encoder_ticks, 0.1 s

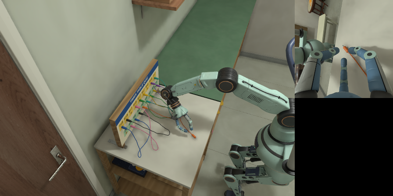R joints -8 50 64 -155 -98 -151, 435 175 59, -68 35 -64, 57 -29 -77, 28, tips 0 -22 146, 19 11 146, -19 11 146. Torso joints 193. Base. Camera 259 963 1198, 33 -59 -73, -90 -43 -6
1960,2619,2781,287,931,330,28,0,-22,146,19,11,146,-19,11,146,193,0,0,2048

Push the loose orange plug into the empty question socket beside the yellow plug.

1959,2620,2783,286,934,329,28,0,-22,146,19,11,146,-20,11,146,193,0,0,2048
